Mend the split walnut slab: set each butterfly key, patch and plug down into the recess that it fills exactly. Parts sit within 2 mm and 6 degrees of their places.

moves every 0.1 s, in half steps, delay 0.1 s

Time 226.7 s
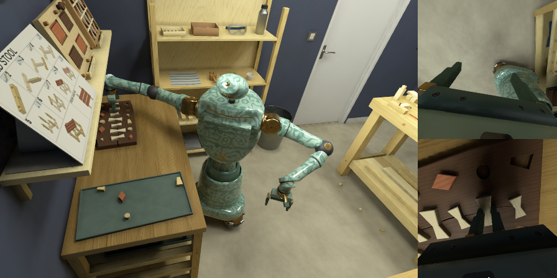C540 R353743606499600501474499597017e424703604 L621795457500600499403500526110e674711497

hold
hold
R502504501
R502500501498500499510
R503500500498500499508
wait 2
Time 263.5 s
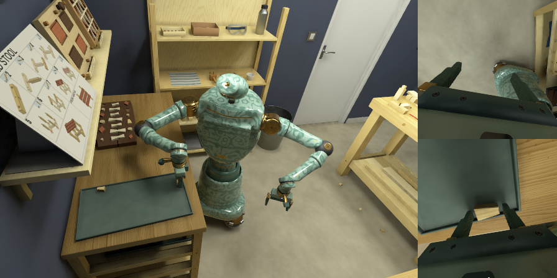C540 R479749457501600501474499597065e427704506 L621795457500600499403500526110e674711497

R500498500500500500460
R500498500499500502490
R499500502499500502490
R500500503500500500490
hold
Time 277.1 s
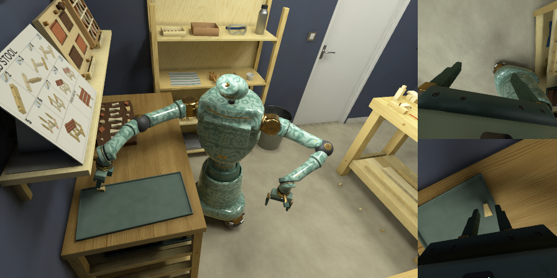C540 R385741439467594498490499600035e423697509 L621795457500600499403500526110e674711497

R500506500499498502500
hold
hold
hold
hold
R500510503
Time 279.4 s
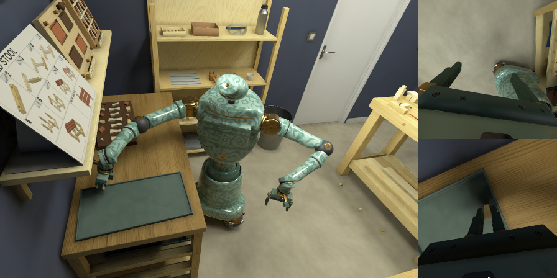C540 R385745438467594495487500599018e422699510 L621795457500600499403500526110e674711497

R502446501
R502456501
R500470500
R500484500
hold
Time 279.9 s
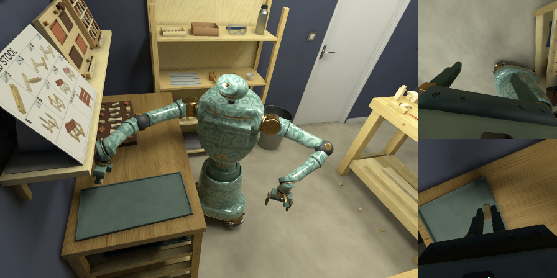C540 R385732438467594496487500599018e423694509 L621795457500600499403500526110e674711497

hold
hold
B498498499
B491494494
B480488488
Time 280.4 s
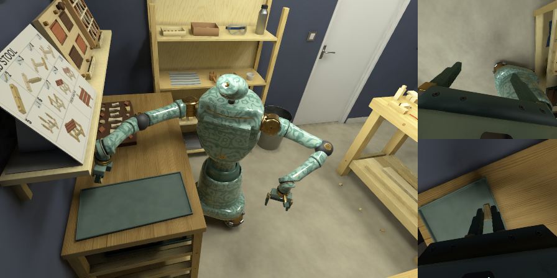C540 R385732439467594496487500599018e423693509 L620795457500600500403500526110e673711497

B470481482
B463476478
B458473475
B455472474
B454471473
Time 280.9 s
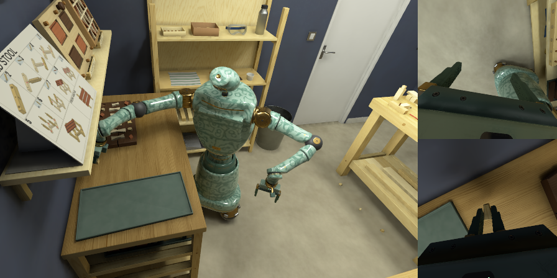C540 R369732474467594498495500600018e414693537 L605795474500600499406500533110e663711507

B457472474
B463476477
B469480481
B478486487
B488493493
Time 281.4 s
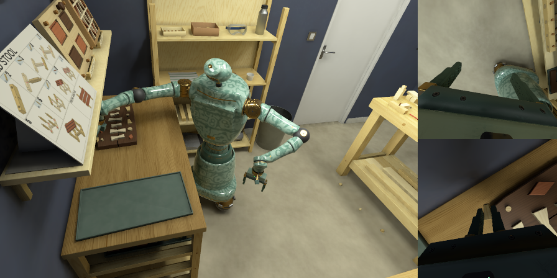C540 R355732514467594501504500600018e405694575 L590795493500600499409501541110e650711522

hold
hold
hold
hold
hold
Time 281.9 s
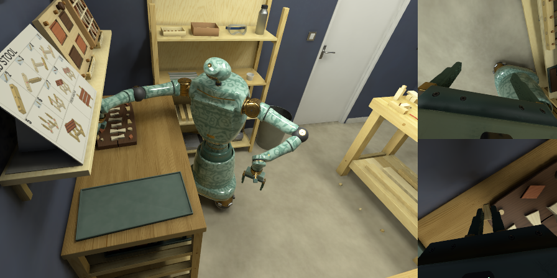C540 R354732517467594501504500600018e404693580 L589795495500600499409500542110e648711525

hold
hold
R498498514500510500500
R495498527500520500500
R494498532500528500500
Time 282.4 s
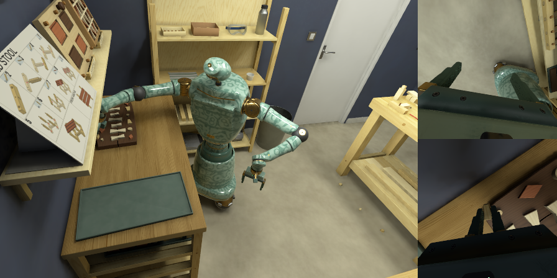C540 R354732519467594503510500600018e404693581 L589795495500600499409500542110e648711525

R494498532500534500500
R492500533500538500500
R492500533500536500500
R495498533500538500500
R495498533500538500500
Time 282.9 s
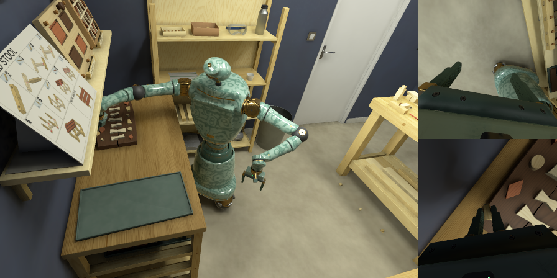C540 R352732527469594513541500591018e403693583 L589795495500600499409500542110e648711525

R495500530500536500500
R495498530500536500500
R497498531500536500500
R497498531500538500500
R495498530497536497500
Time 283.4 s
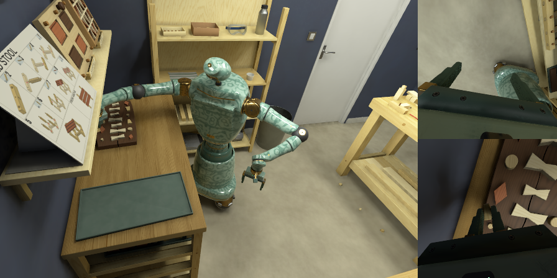C540 R350732536476594523570500571018e402692583 L589795495500600499409500542110e648711525

R496498529494536495500
R496496529492536493500
R498494527490536494500
R498494527488534495500
R496496529490536496500
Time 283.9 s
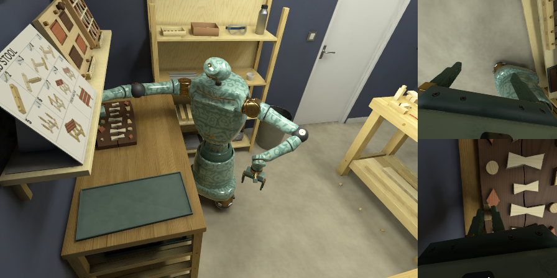C540 R349731543489597523590500543018e402690584 L589795495500600499409500542110e648711525

R496496529490536496500
R496498529493536496500
R495498527494536498500
R495498527496538499500
R495498527497538500500
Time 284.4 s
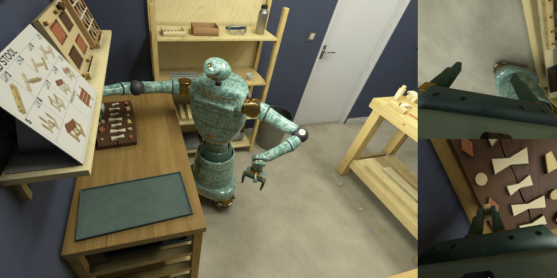C540 R348730551498598518600500509018e400689590 L589795495500600499409500542110e648711525

R495496527496536502500
R495496527494536500500
R495498530496536499500
R494498529497538500500
R495498527496536502500
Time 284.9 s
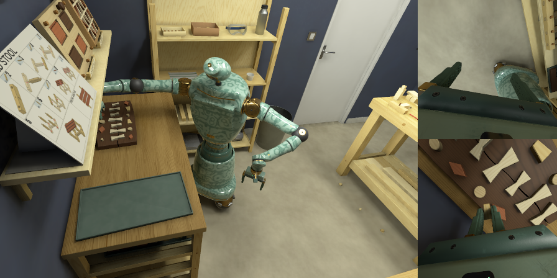C540 R346730558504599514597500474018e398689597 L589795495500600499409500542110e648711525

R495498527496536502500
R494498529497536500500
R494498529497538500500
R495498527499536502500
R495498527499536502500
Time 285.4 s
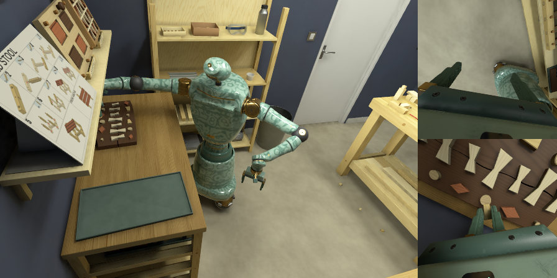C540 R344729566507599509581500442018e396689604 L589795495500600499409500542110e648711525

R494500529498536499500e500490524
R494500529498536499500e500490524
R494498529499538502500e496498523
R493498526499536502500
R494500529500536500500
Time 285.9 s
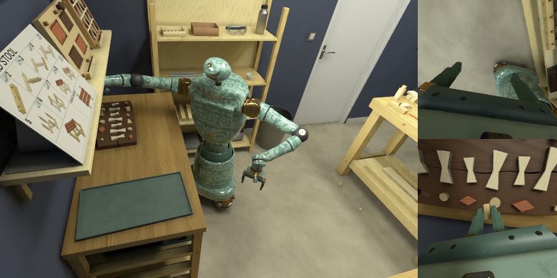C540 R342729573509599506556500417018e396688611 L589795495500600499409500542110e648711525

R495500527500536500500
R495498527500536500500
R494498529500536500500
R494500529500538500500
R492500527500538500500
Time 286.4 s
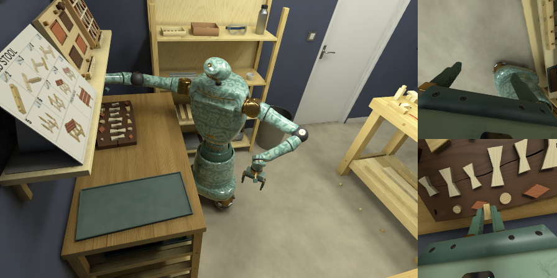C540 R340729581510599502524500403018e395688617 L589795495500600499409500542110e648711525

R492500527500536500500
R494500529500536500500
R494498529498536499500
R494498529500538497500
R493500526500538497500
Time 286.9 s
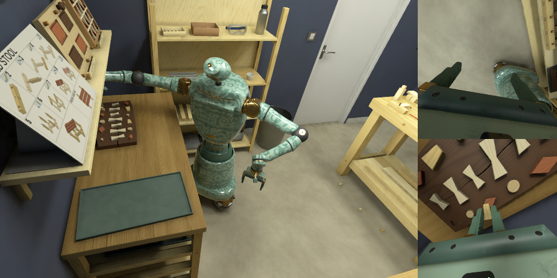C540 R338729588511599498489499401018e395688622 L589795495500600499409500542110e648711525

R493500526500536500500
R495500527500536500500
R494500529498536499500
R492500527498536496500
R492500527498536496500
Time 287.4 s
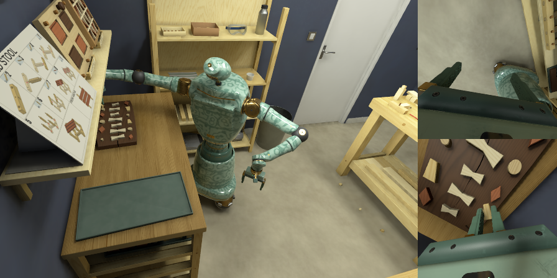C540 R336730595511599494455499411018e396689626 L589795495500600499409500542110e648711525

R495500527498538499500
R495500527498536499500
R492500527495536496500
R492502525494536495500
R495504524494536495500
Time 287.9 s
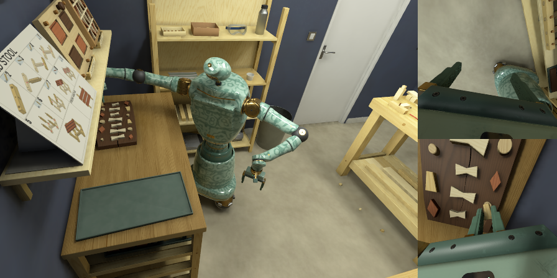C540 R334730603512598487427500432018e396689629 L589795495500600499409500542110e648711525

R495504524491536492500
R493504523487534491500
R494506519484530491500
R494506519482530493500
R494504522488532495500
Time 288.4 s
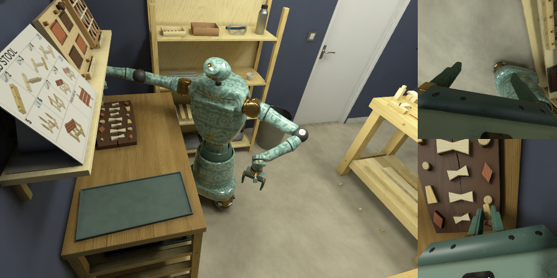C540 R332731609513595472409500458018e397690631 L589795495500600499409500542110e648711525

R492504525496536499500
R490504526500536500500
R491506529500536500500
R490510526499530502500
R493512523499524502500
